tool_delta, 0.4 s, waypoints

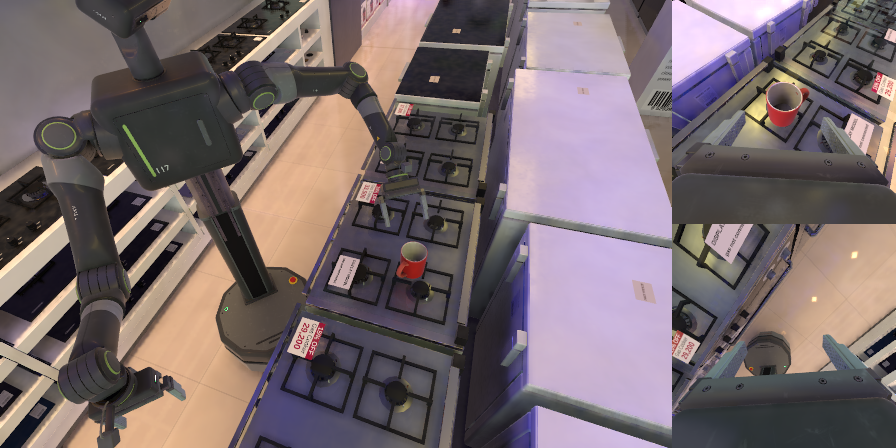R -445 755 187, 0 100 0, -91 0 -42, 110. L 151 803 713, 15 63 -76, -98 0 -19, 110. Camera 953, -6 75 66, 100 8 0

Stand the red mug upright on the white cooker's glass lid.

R501500500500500500500 L503500489500501500500
